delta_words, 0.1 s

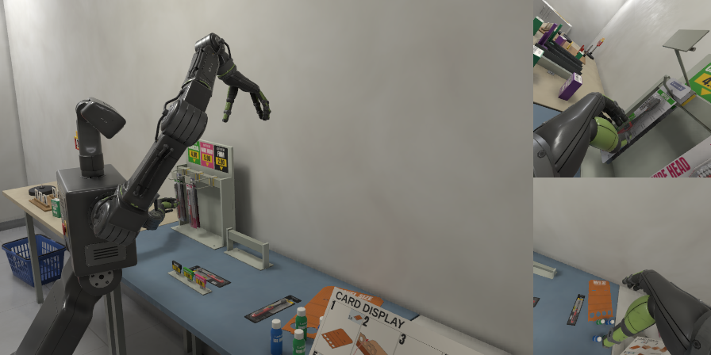R -66 211 1483, 0 100 0, 89 0 45, 96, tips 15 -12 123, 21 106 124, 4 106 125, -13 107 122, -28 104 102. L -425 711 2247, 70 6 72, 71 10 -70, 17, tips 16 -31 124, 21 -64 125, 5 -63 125, -13 -58 122, -27 -60 110. Base. Camera 863, 0 26 97, 100 1 0

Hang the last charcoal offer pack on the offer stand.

R right 0 tipaway 0 L down 4 close 4t500498500i500502499m500501500r500501500l500500500 B500500500
